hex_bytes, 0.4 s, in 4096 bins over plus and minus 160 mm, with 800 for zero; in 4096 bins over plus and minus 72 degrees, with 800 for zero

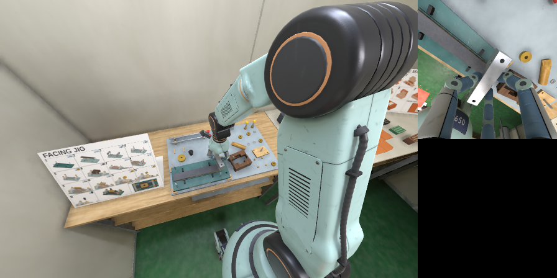R 43 600 356, -1 100 1, 91 0 41, 30, tips 0 -20 150, 19 15 150, -20 15 150. Base. Camera 734, 0 79 61, 100 0 0

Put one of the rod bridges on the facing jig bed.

73581D83A7F87FB8F5E53800800800800800800800800800800800800
